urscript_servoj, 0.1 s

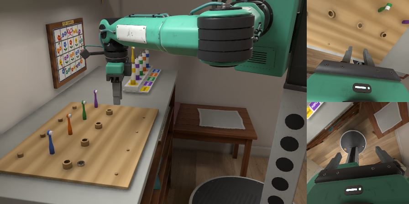R joints 117 46 -76 138 -52 97 -83, 302 -157 336, 0 0 -100, 0 -100 0, 110. L joints 87 102 -92 122 88 -86 52, 359 538 116, 0 0 -100, 53 -85 0, 36. Torso joints 650. Base. Camera -154 1152 426, 49 -79 -38, -85 -53 2
servoj([2.0401, 0.7963, -1.3192, 2.4069, -0.9094, 1.6957, -1.4449]) # right
rq_move(0) # right
servoj([1.5224, 1.7884, -1.6002, 2.1376, 1.5372, -1.4993, 0.9035]) # left
rq_move(173) # left
set_torso([0.650])
set_base([0.000, 0.000, 0.0000])

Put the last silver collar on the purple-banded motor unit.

servoj([2.0387, 0.7961, -1.3205, 2.4076, -0.9121, 1.6951, -1.4449]) # right
servoj([1.5355, 1.8611, -1.6389, 2.0367, 1.5272, -1.4765, 0.7356]) # left
set_torso([0.651])
